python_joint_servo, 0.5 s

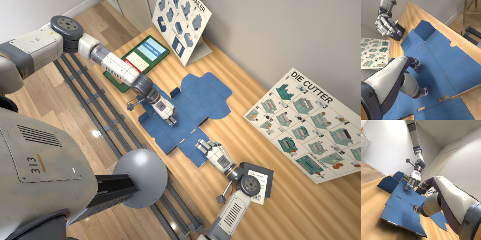R joints 17 40 -29 72 128 -81 -104, 444 -193 88, -2 69 -72, -2 72 69, 41, tips 15 19 125, 24 75 125, 6 75 125, -10 40 66, -21 39 60. L joints 59 38 -103 100 66 -27 -24, 428 47 18, 15 -1 -99, -3 100 -1, 57, tips 15 -14 124, 25 -92 125, 6 -80 125, -10 -40 66, -21 -39 59. Torso joints 800. Base. Camera 345 -238 798, 15 28 -95, 77 -64 -7
right.servo_j([0.295, 0.702, -0.499, 1.264, 2.233, -1.410, -1.812])
right.gripper.move(0.041)
right.move_thumb(0.015, 0.019, 0.125)
right.move_index(0.024, 0.075, 0.125)
right.move_middle(0.006, 0.075, 0.125)
right.move_ring(-0.010, 0.040, 0.066)
right.move_little(-0.021, 0.039, 0.060)
left.servo_j([1.038, 0.665, -1.795, 1.747, 1.146, -0.473, -0.428])
left.gripper.move(0.057)
left.move_thumb(0.015, -0.014, 0.124)
left.move_index(0.025, -0.092, 0.125)
left.move_middle(0.006, -0.080, 0.125)
left.move_ring(-0.010, -0.040, 0.066)
left.move_little(-0.021, -0.039, 0.059)
torso.move(0.800)
base.move(0.000, 0.000, 0.000)

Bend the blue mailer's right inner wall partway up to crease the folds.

right.servo_j([0.326, 0.790, -0.562, 1.335, 2.032, -1.313, -1.725])
right.move_thumb(0.015, 0.018, 0.125)
right.move_ring(-0.010, 0.040, 0.065)
left.servo_j([1.024, 0.656, -1.806, 1.720, 1.145, -0.461, -0.440])
left.gripper.move(0.028)
left.move_thumb(0.015, -0.014, 0.125)
left.move_index(0.024, -0.079, 0.126)
left.move_middle(0.006, -0.080, 0.126)
left.move_ring(-0.010, -0.040, 0.065)
